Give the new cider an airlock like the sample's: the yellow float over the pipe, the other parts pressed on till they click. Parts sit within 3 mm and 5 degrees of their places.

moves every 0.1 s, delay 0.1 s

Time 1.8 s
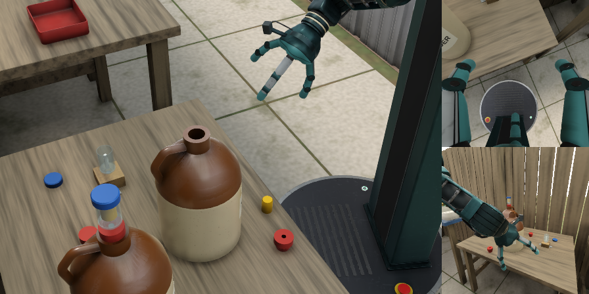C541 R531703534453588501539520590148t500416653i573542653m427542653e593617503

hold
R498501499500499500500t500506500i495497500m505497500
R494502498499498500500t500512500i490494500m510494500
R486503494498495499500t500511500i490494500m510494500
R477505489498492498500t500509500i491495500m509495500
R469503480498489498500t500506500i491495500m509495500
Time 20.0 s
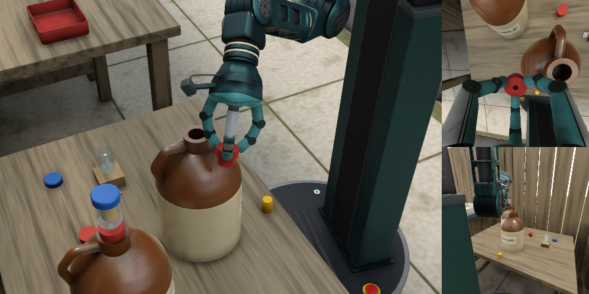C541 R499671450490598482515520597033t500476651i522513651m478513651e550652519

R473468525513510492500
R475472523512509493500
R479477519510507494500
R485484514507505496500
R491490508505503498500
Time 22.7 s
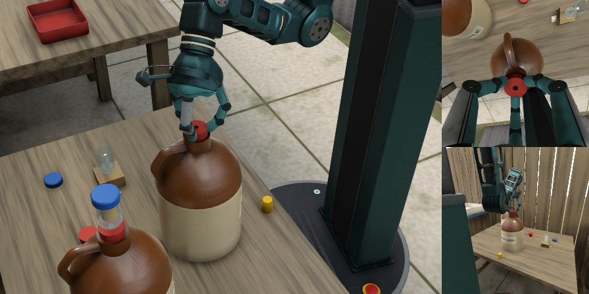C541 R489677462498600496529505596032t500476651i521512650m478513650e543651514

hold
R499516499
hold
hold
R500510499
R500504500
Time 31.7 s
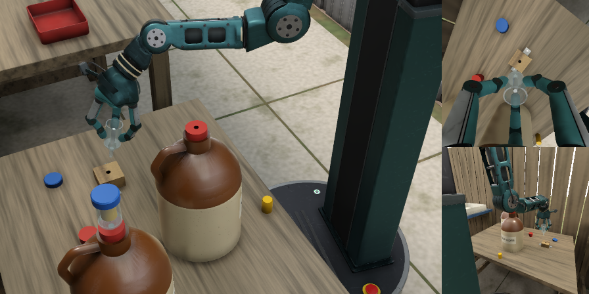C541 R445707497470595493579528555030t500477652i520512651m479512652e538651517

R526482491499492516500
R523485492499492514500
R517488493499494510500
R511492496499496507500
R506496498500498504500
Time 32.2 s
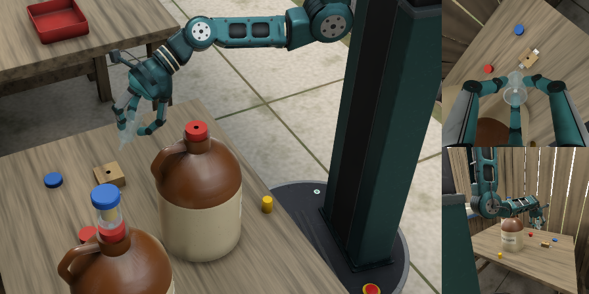C541 R453700493454588488566543561030t500477652i520512651m479512652e556651519

Rt500525487i472484482m530481480
Rt500521490i476486486m526483484
R500500500m526483484
Rm527483483
R500498500m527483483
R500492500m526483483e500492500
R500483500m526483483e500483500
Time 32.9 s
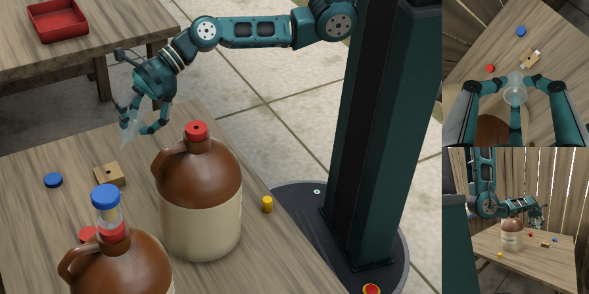C541 R454699493453588488566543562031t500477652i520512651m479512652e558650519

R500475500m526483483e501477500
R500473500m526483483e501477500
R500474500t500522489m526483483e501478500
R500477500m526483483e500478500
R500479500m526483483e500478500
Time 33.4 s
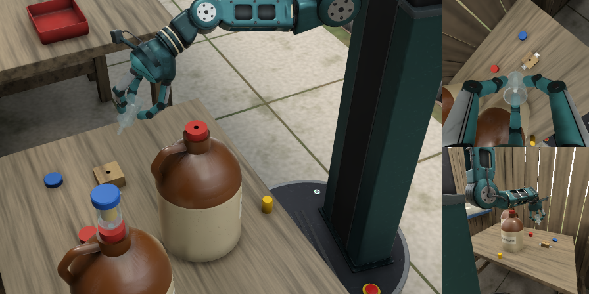C541 R454687493453588488565543562031t500477652i520512651m479512652e558639519

R500483500m526482483e500478500
R500490500m526482483e500483500
Rm526482483
Rm526482483
Rm526482483
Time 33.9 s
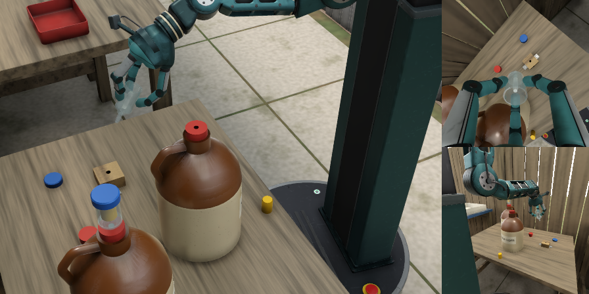C541 R454681493453588488566543562031t500477652i520512651m479512652e557632519

Rm526482483
Rm526482483
R502498499500499500500m526482483
R505495497501497500500m526482483
R510490493502493499500m526482483
R515485489504490498500m526482483
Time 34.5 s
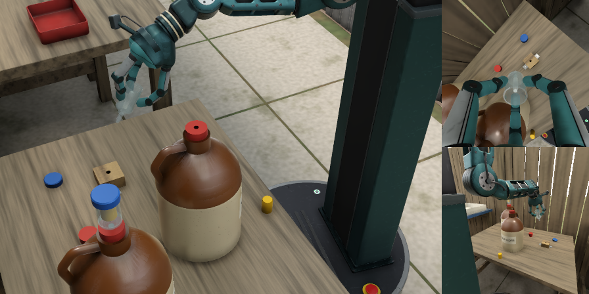C541 R455680493454588488564543564031t500477652i520512651m479512652e559632520

R521480485506486496500m526482483
R524476482507484495500m526482483
R525475480507483494500i474485485m527481483
R524475478507483492500t500525486i471483481m530479479
R523475477507484491500t500528484i468482477m533478475
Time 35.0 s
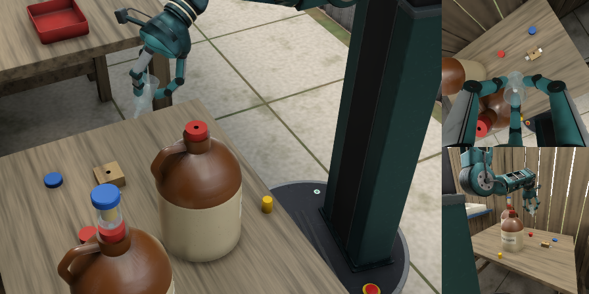C541 R467669484464592487547530583031t500477652i520512651m479512652e558632521

R522475477508484490500t500530483i466480475m535477473
R522476476508484490500m535477473
R521476476507485490500m535477473
R522476475507485489500m535477473
R522476475506484489500m535476473
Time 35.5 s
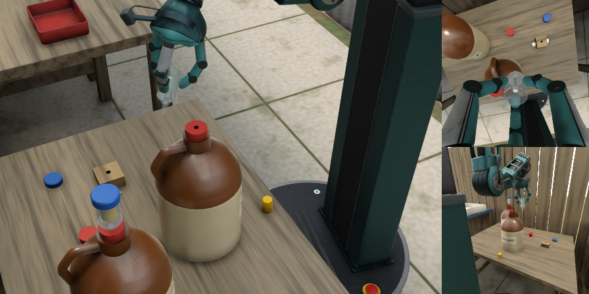C541 R479657472482598493526512596030t500477652i520512651m479512652e545633516

R520478476505485489500i466481476m535476473
R517481479505487491500m535476473
R513486484504491493500m535476473
R509491490502494495500t499526486i470483480m532478477
R504495496t499521490i476486486m526481484
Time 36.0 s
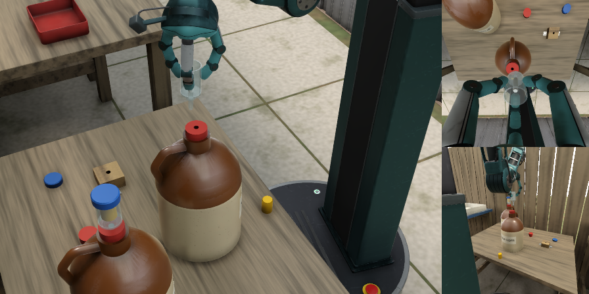C541 R488648462498600500506500600030t500477652i520512651m479512652e534631508

R502498499500499498500m526481484
R500499500m526481484
Rm526481483
Rt499522489m526481483
Rt499522489m526481483
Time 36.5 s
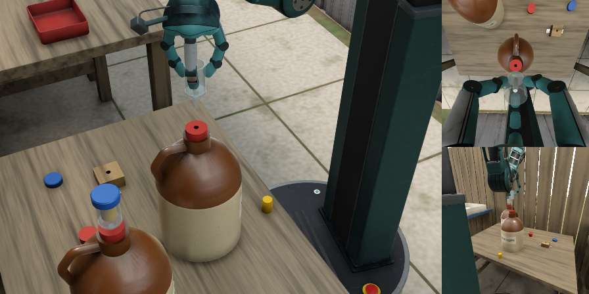C541 R489647462501600500504500600031t500477652i520512651m479512652e533630507

Rt499522489m526481483
Rt499522489m526481483
R500500500t499522489m526481483
R500504500t499522489m526481483
R500509500t499522489m526481483
R500514500t499522489m526481483
R500518500t499522489m526481483
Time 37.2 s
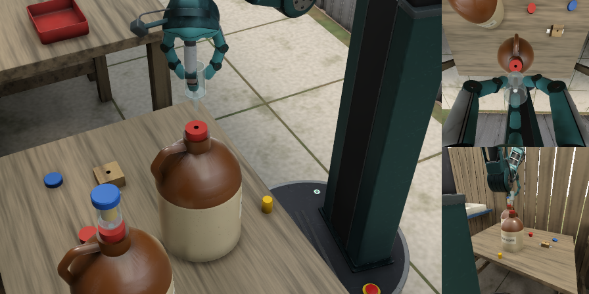C541 R489649462501600500504500600031t500477652i520512651m479512652e534631508

R500517500t499522489m526481483
R500513500t499522489m526480483
R500510500t499522489m526480483
R500509500t499522489m526480483
R500508500t499522489m526480483
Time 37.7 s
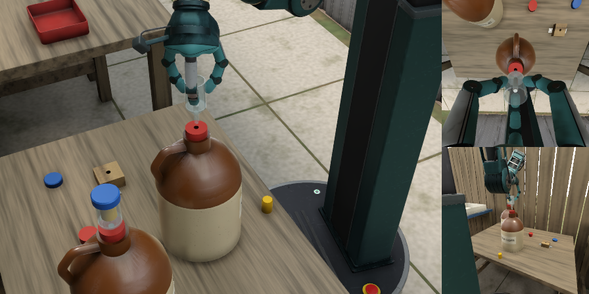C541 R489657462501600500504500600031t500477652i520512651m479512652e537632511

R500508500t499522489m526480482
R500506500t499522489m526480482
Rt499522489m526480482
Rt499522489m526480482
Rt499522489m526480482
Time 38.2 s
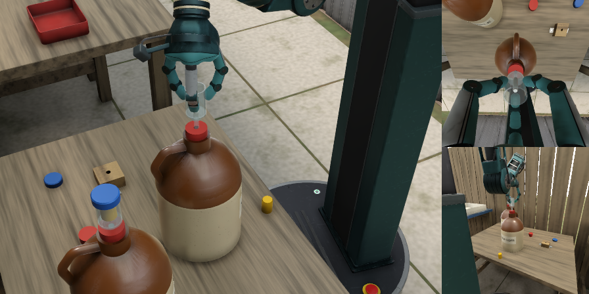C541 R489659462500600500504500600031t500477652i520512651m479512652e538632511

Rt499522489i476487487m526480483
R500502500t499522489m526480483
R500506500t499522489m526480482
R500509500t499522489m526480482
R500510500t499522489m526480482
R500510500t499522489m526480482
R500509500t499522489m526480482
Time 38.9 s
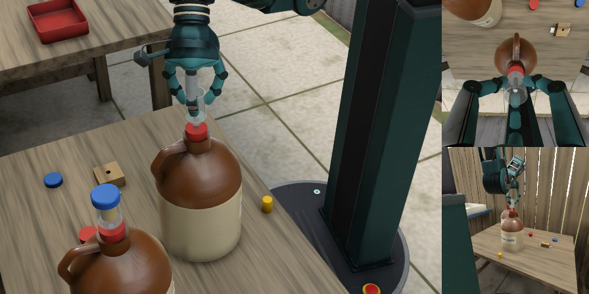C541 R488663462500600500504500600031t500477652i520512651m479512652e540632512

R500507500t499522489m526480482
R500507500t499522489m526480482
R501509500t499524487i474485484m528479480
R501512501t499527485i470483481m532477477
R500514501t499530483i467481477m534476473
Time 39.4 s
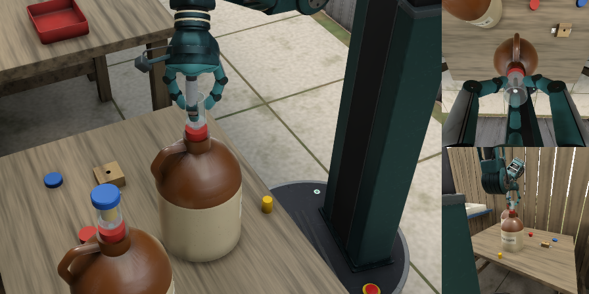C541 R488665462499600499504501600030t500477651i520512651m479512651e541632513

R500516500i465480475m536479474
R501516500
hold
hold
R500509500
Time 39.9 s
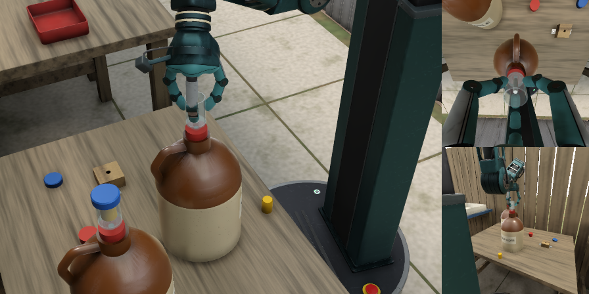C541 R488666462499600498504502600030t500477651i520512650m479512651e541632513

R500503500
R500500500
R500497500
R500497500
Rt500527485i468482478m534480477
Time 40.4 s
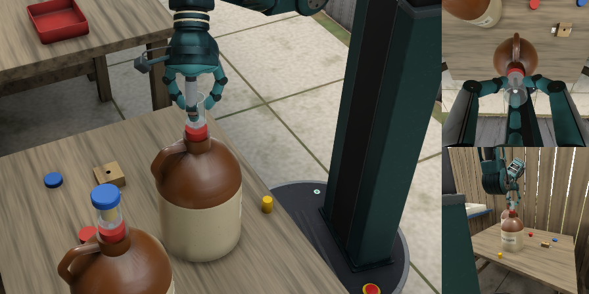C541 R488665462501600500504500600030t500477651i520512651m479512651e540632512

Rt500528485i467481477m535480476
Rt500529483i466480475m537479473
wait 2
Rt500516493i481489490m521488489
R500499500t500500501i499500500m501500500
R500500500t500499500i501500500m499500500
Rt500499500i501501500m499501500
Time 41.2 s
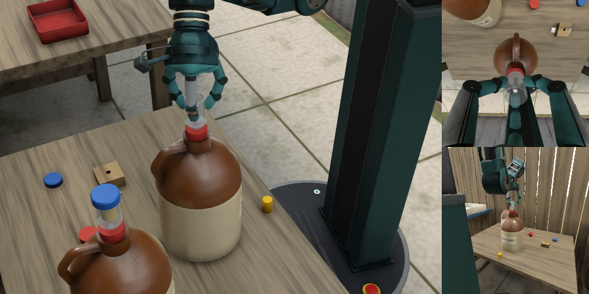C541 R488665462500600500504500600033t500476652i521512652m477513652e540632512

Rt500499499i501501499m499500499
Rt500498499i501501499m499501499
Rt500492500i506504500m495503500
Rm494504501
Ri505503501m496502501
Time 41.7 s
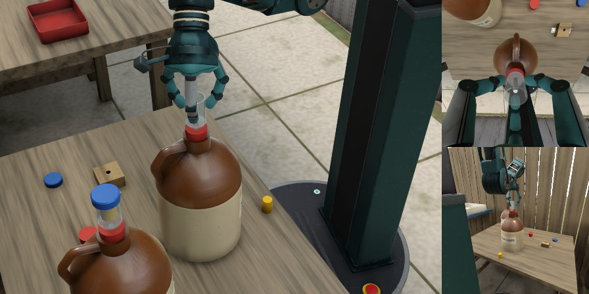C541 R488665461500600500504500600046t500468652i527515651m472516652e540632512

hold
R500499500
R500496500
R500492500
R500485500
R501478500
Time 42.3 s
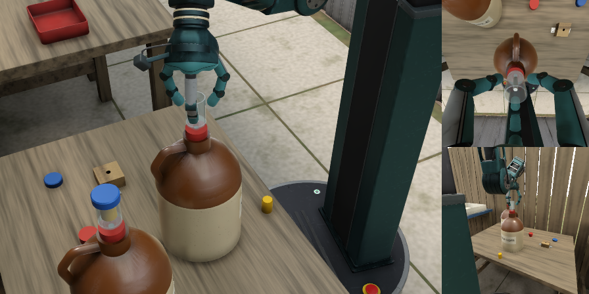C541 R488663462500600500504500600050t500466652i529517652m471517653e539632512

R505475500498496501500
R512476500497492502500t500502501i499499501m503499500
R522482501496487504500t500504501i497498501m504497500
R530488500495484505500t500504500i496498500
R534496500495482505500t500505498i494497498m505497498
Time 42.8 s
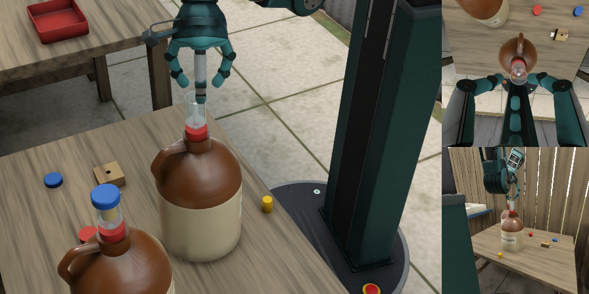C541 R494652462496600495491505599045t500469653i527516653m473515653e542632513

R533503500495482505500t500512496i485491494m515491494
R530512499495482505500t500503499i496498499m504498499
R527519499496482505500t500507498i491495497m509495497
R524526499497482505500t500494502i507504503m492504503
R520531498497482505500
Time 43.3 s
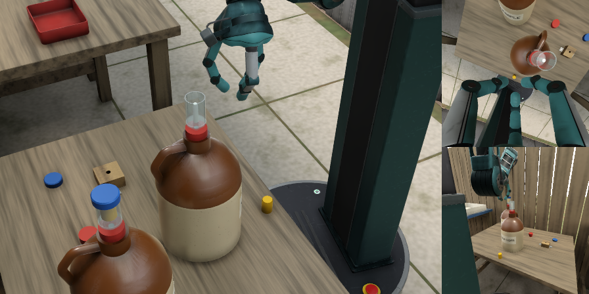C541 R511658461490598484456510589024t500478650i517510650m483510649e555633523

R516536498498481505500
R514539499499481505500t500498501
R512541500500481505500
R511542502501481504500
R510543504503481504500
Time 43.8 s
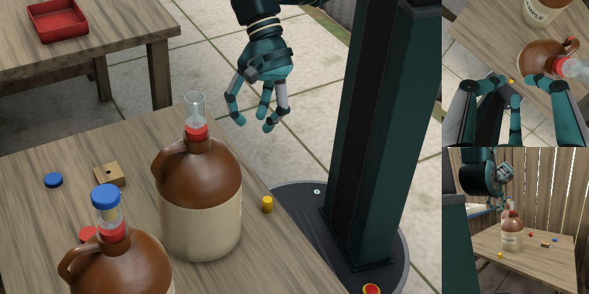C541 R518676460487597479431507572039t500472652i524514652m476514652e561631529

R511544506504481504500
R512544508504482504500
R513544510505482503500
R514543513506482503500
R512543515506481503500
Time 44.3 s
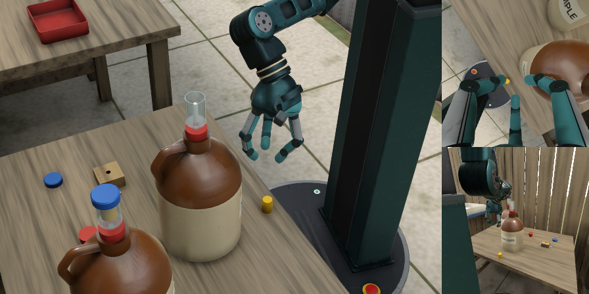C541 R524700465488598483410496543039t500472652i524514652m476514652e560631530

R510544516506482502500
R507545516507482502500
R503545516507482502500
R500544516507482501500
R497540514506484500500
